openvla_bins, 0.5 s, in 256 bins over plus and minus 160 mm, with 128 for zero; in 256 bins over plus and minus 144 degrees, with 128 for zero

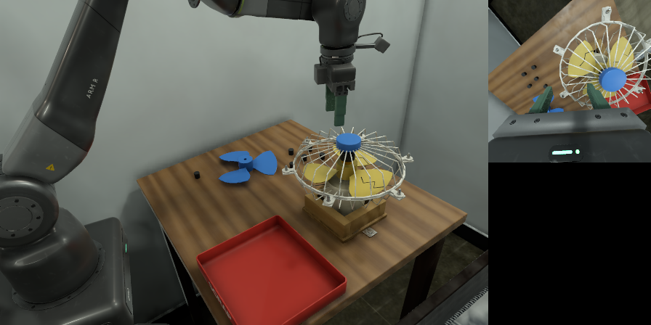R 206 -113 753, 11 83 55, 3 55 -83, 68. Camera 571, -11 -83 -55

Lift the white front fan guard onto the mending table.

136 169 76 130 145 139 156
